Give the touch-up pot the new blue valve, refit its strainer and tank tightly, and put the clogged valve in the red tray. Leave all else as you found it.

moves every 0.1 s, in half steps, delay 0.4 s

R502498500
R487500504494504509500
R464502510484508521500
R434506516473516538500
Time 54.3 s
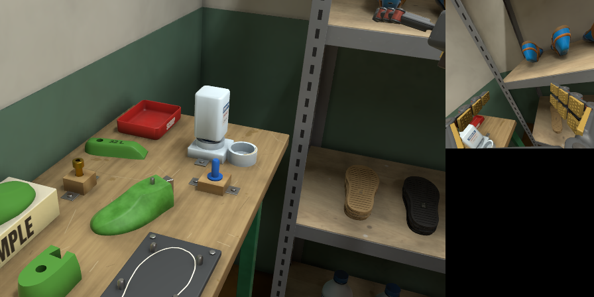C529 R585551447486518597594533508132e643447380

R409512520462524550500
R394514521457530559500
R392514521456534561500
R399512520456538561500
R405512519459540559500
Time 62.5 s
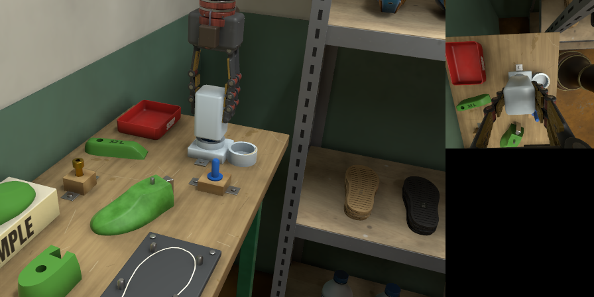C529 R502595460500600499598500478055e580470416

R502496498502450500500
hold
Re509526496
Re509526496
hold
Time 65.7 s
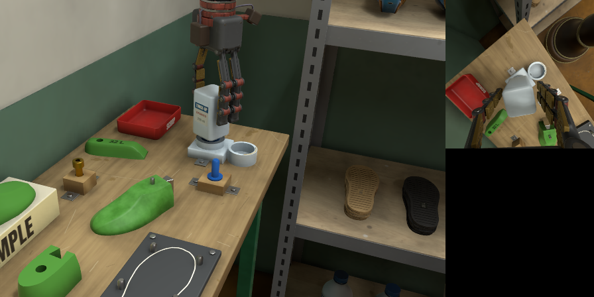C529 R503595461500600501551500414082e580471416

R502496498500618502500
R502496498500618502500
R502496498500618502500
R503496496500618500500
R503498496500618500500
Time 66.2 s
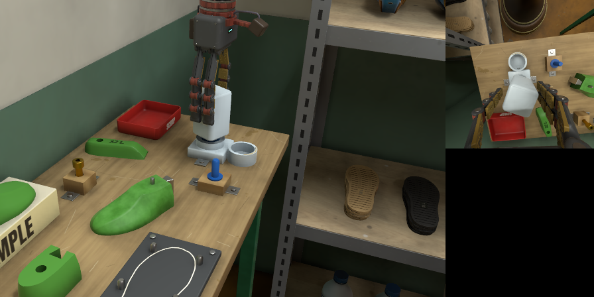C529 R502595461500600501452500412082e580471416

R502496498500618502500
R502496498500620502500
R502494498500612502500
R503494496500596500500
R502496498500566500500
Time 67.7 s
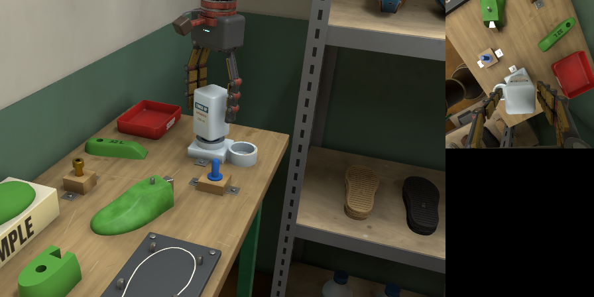C529 R503595461499600500429499571080e580470416

hold
hold
hold
R503496496500486500500
R503496496500462500500
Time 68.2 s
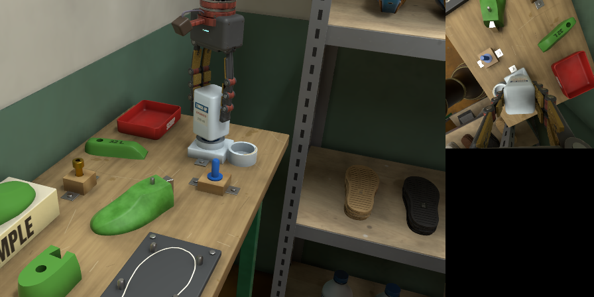C529 R502595461500600500429500571055e580470416

R503496496500434500500
R503496496500408500500
R503496496500392500500
R505496497500384500500
R505496497500384500500
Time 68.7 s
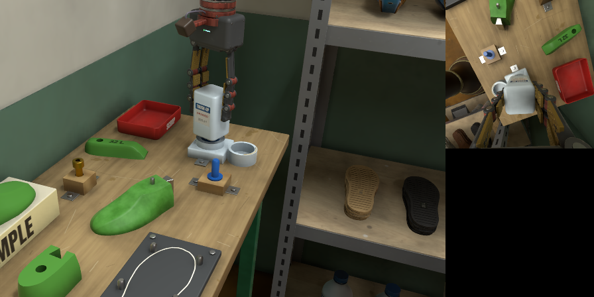C529 R502595461500600500418500558055e580470416

R505496497500384498500
R505496497500384498500
R505496497502384498500
R507496497502384498500
R507496497502384498500
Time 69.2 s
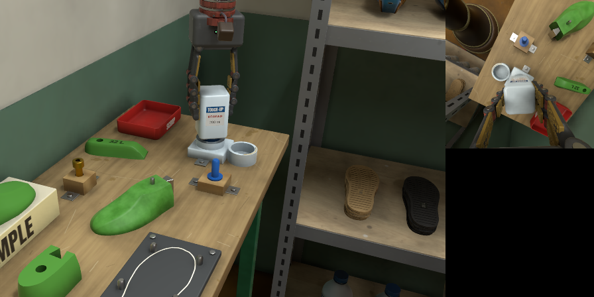C529 R502595461499600500405499468055e580469416

R507496497502384498500
R507496497502384498500
R506496499502384498500
R506496499502384498500
R506496499502384498500
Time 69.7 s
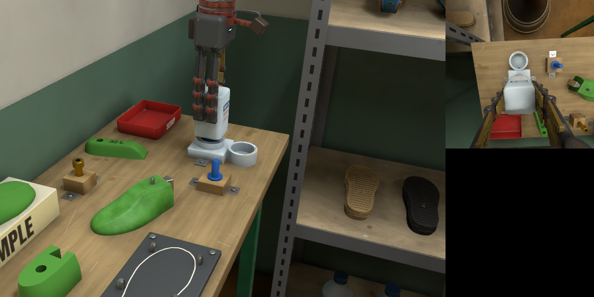C529 R502595460499600500477500403055e580469417

R506496499502384498500
R506496499502396498500
R506496501502414500500
R506496501502442500500
R506496501504472501500
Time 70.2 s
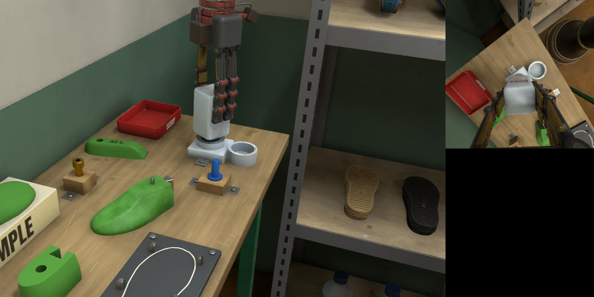C529 R502595460500600499570500429055e579468417

Re510540490
Re510538492
Re510540492
hold
hold
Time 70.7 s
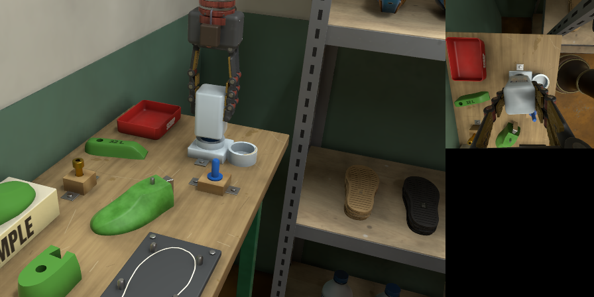C529 R502595460500600499597500474055e579468417

R502496498500500500500
hold
hold
hold
R502496498
hold
hold
hold
R502496498500500500527
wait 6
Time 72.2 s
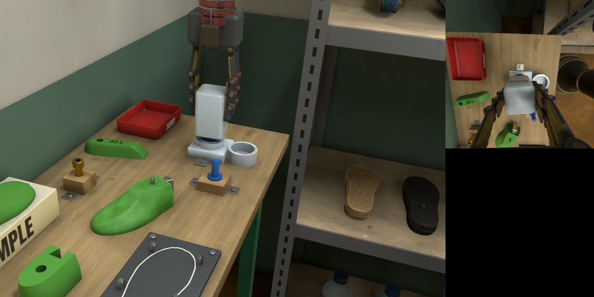C529 R502595460500600499597500475055e579468417

hold
hold
R502496498502520500500
R504496501502550500500
R504496499502582500500
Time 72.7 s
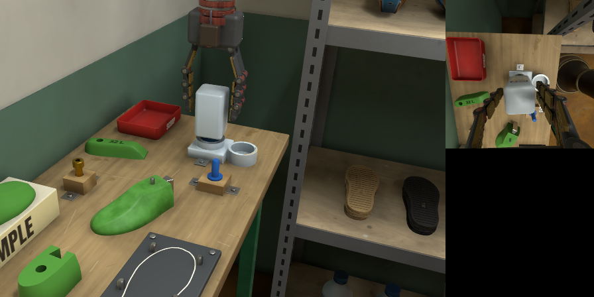C529 R502595460500600499597500475082e579468417

R504496499500602500500
R502496498500614500500
R502496498500618500500
R502496498500620500500
R502496498500618502500
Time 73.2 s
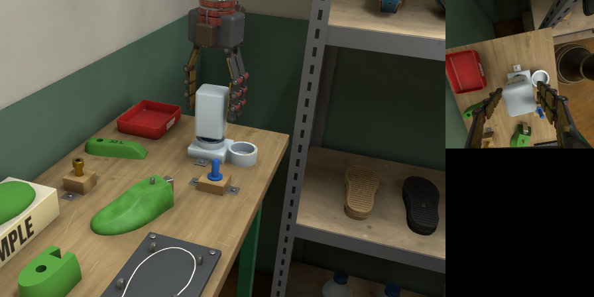C529 R502595460500600500584500446082e579468417

R502496498502618502500
R502496498500618500500
R502496498500618500500
R502496498500618500500
R502496498500618500500
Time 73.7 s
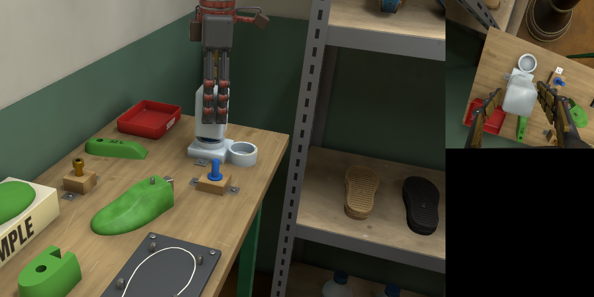C529 R502595460500600500498500400082e579468417

R502496498500618502500
R502496498500618502500
R503496496500618500500
R503496496500618500500
R503498496500618500500
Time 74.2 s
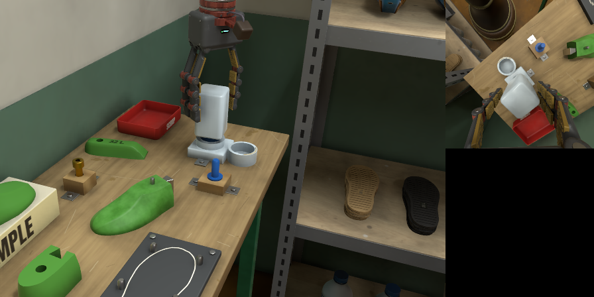C529 R502595460500600500413500450082e579468417

R504496499500618502500
R504496499500620502500
R502496498500620500500
R501496496500618500500
R500496498500608500500
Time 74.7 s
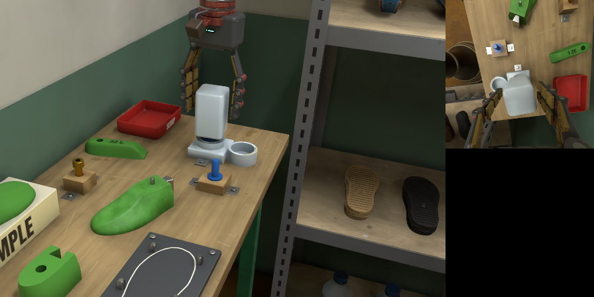C529 R502595460500600500413500550082e579467417

R502496498500594502500
R502496498500564502500
R502496498500530500500
Re498516498
R502496498502500500460
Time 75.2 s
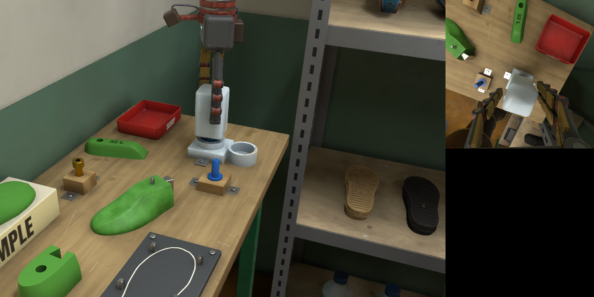C529 R503595460500600500497500600082e578467417

hold
hold
hold
hold
hold
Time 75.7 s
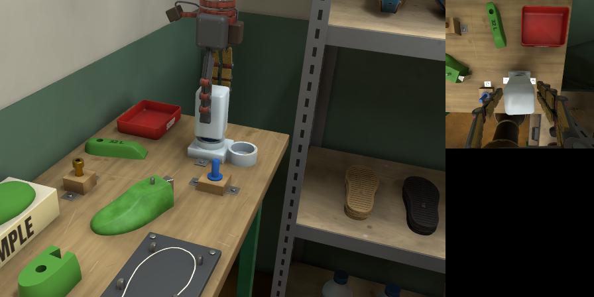C529 R503595460500600500526500597082e579468417

hold
hold
R502496498
hold
hold
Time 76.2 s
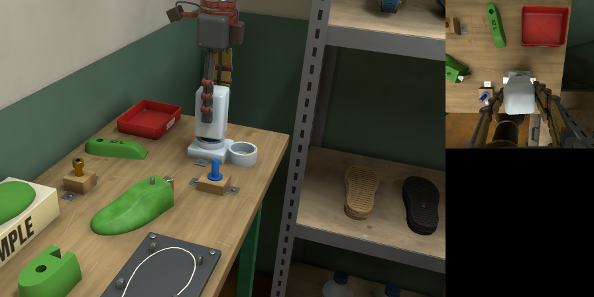C529 R503595460500600501526499597061e579467417

R502496498500484500500
R502496498500460500500
R502496498500430500500
R502496498500406500500
R502496498500392500500
